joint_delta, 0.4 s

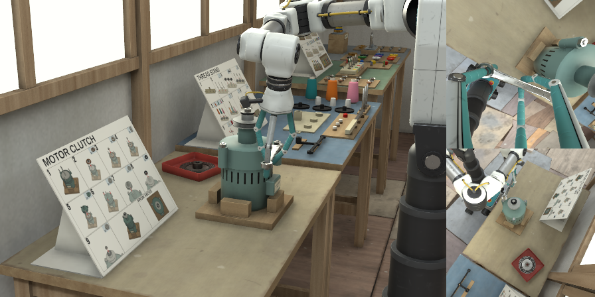R joints 84 28 -96 116 -105 96 -4, 380 -57 201, 10 -19 -98, 5 -98 20, 39, tips 0 -65 200, 7 3 199, -4 4 199. Torso joints 405. Base. Camera 59 1417 696, 28 -91 -29, -96 -29 1

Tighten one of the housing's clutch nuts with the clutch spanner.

R501486503497504505509485t500501500i496499499m502497498 B500500500
